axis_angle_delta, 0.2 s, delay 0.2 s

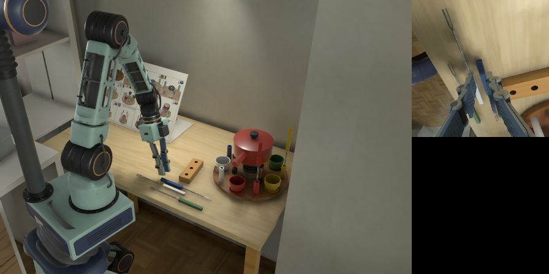R 339 38 61, -6 -33 -94, 97 21 -13, 19. Base. Camera -423 -888 997, 61 57 -56, 69 -72 1

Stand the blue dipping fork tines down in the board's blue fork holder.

position: -0.3 -0.1 -0.2; rotation: 0.18 -0.98 -0.01 7.4; gripper: 2.5
base: 0.0 0.0 0.0
